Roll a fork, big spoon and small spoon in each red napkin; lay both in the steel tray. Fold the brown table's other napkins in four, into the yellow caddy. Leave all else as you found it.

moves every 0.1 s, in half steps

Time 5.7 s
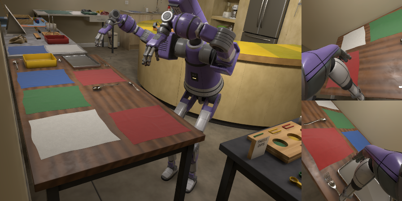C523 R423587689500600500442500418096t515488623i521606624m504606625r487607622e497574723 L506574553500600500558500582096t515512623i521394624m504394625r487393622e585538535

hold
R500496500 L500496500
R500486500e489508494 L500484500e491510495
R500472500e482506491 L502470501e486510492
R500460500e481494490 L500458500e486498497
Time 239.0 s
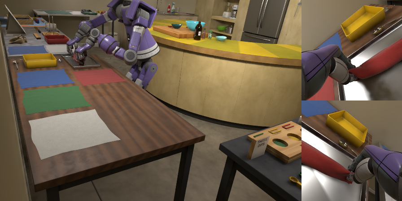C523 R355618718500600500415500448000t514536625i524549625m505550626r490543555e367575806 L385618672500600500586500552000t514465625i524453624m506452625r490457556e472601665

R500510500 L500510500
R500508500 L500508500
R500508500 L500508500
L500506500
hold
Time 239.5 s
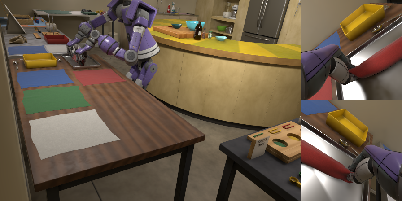C523 R355620718500600500415500448000t514536625i524549625m505550626r490543555e368575807 L385620672500600500586500552000t514465625i524454624m506452625r490457556e472602665

R500500500 L500500500
L500498500
hold
hold
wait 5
Rm500492496 Li497506497
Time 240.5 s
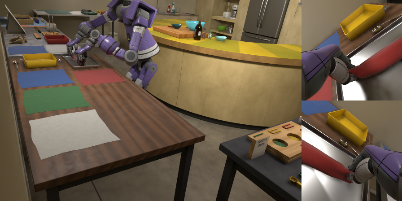C523 R355620718500600500415500448000t514536625i524549625m505550626r490543555e368575807 L385620672500600500586500552000t514465625i524453625m506452625r490457556e472601665

Rt502511496i499497499m501498498r500499502 Lt502490497i499499500m500500498r500500502
Rt501496499i501512501m501512500r500499505 Lt501505499i502484502m500486500r500501505
Rt501484500i501520501m500522500r500497507 Lt501517500i501475501m500475500r500501507
Rt501481500i501521500m500521500r500499507 Lt500520500i502474500m499479500
Rt500486500i499514499m500514500r500499505 Lt500514500i499484499m500484500r500501505
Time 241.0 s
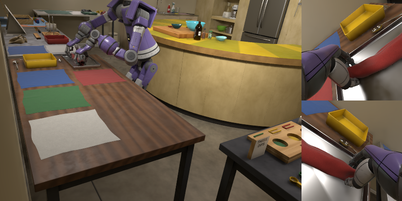C523 R355620718500600500415500448029t515524625i525567626m506569626r490541563e368575807 L385620672500600500586500552032t515478624i525430626m506431625r490458562e472602665

Ri499508499m500505500r500499503 Lr500501504
Rt500499500r500499502
Ri500502500
hold
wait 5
R500488504 L503488495
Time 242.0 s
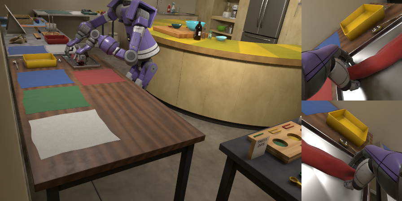C523 R355620718500600500415500448040t515519625i524575625m506574626r490540566e368575807 L385620672500600500586500552045t515484624i524424625m507423625r490459566e472601665

R497474510 L506472489
R493460512 L508458486502498501500
R491452513 L509452484
R491446513 L509446482
R491446513 L507446483
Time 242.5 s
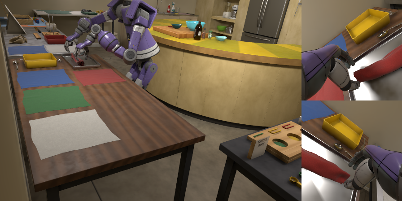C523 R353609721500600500415500448040t515519625i524575625m506574626r490540566e366571809 L387609668499600500585500553045t515484624i524424625m507423625r490459566e470599662

R491446513 L504444484
R491446513 L504444484
R490444510e487468507 L504444484
R490446510 L502448483
R492456507 L499458488
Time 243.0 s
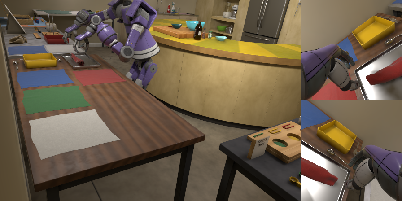C523 R351594724500600500415500448040t515519625i524575625m506574626r490540566e363563811 L388594664499600500585500553045t515484624i524424625m507423625r490459566e464593657

R495472504 L499472493
R496486503 L500486496
L501496498
hold
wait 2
B501500500
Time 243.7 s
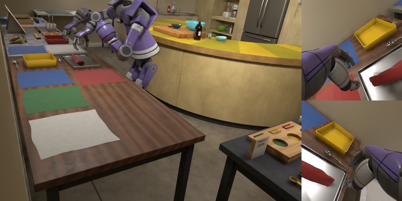C523 R350590725500600500415500448040t515519625i524575625m506574626r490540566e362562811 L388591663500600500585500553045t515484624i524424625m507423625r490459566e462592656

B502501499
B503501498
B504502498
B505502498
B506502497
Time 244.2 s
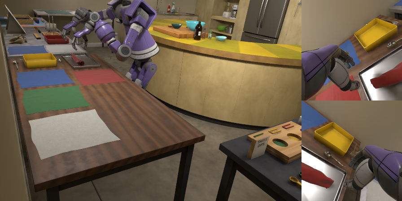C523 R348590724500600500414500449040t515519625i524575625m506574626r490540566e362562810 L386591662500600500585500552045t515484624i524424625m507423625r490459566e460592655

B507502496
R500500500 B508503496
B509504496
B509504496
B509503496
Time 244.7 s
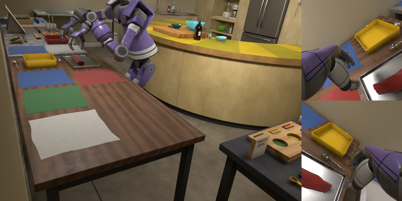C523 R345591722500600500413500450040t515519625i524575625m506574626r490540566e360562808 L381591659500600500586500551045t515484624i524424625m507423625r490459566e456592651

B510503496
B510504495
B510504495
B509504495
B509503495
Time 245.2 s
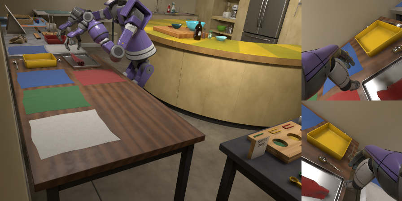C523 R341591720500600500413500452040t515519625i524575625m506574626r490540566e357562805 L376591656500600500587500549045t515484624i524424625m507423625r490459566e450592647

B509503496
B510503496
B509504496
B508503496
B507503496
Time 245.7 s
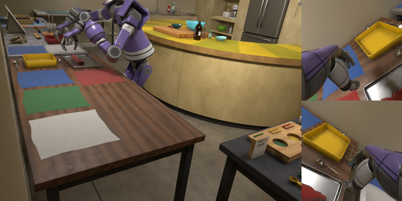C523 R337591718500600500412500453040t515519625i524575625m506574626r490540566e355562803 L371591654500600501588500548045t515484624i524424625m507423625r490459566e445592643

B507503497
B506502497
B505501498
B504501498
hold
